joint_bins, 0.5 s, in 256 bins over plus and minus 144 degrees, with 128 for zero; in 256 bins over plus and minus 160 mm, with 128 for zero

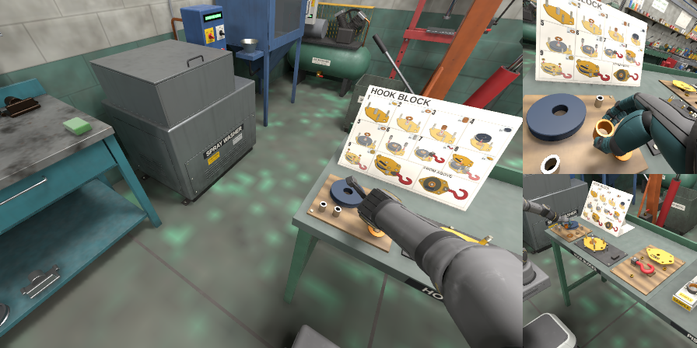R joints -43 2 -16 121 -56 30 120, 489 152 69, 30 34 -89, 76 -65 0, 23, tips 13 21 105, 20 57 106, 5 57 105. Torso joints 464. Base. Camera 9 203 571, 61 38 -70, 53 -85 0

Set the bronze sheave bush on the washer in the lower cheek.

136 126 121 128 132 126 119 28 128 128 128 128 127 128 128 128 128 128 128 128 128
